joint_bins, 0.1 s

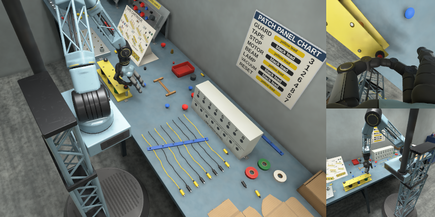R joints -77 43 -36 131 64 26 35, 394 340 113, 0 0 -100, 68 -74 0, 0, tips 0 -11 156, 30 104 172, 0 6 158, -30 103 173. Torso joints 674. Base. Camera -128 -698 1228, 41 51 -76, 82 -57 6

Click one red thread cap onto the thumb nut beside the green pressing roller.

128 128 128 128 128 128 129 0 128 121 131 128 134 124 128 138 133 128 134 124 128 128 128 128
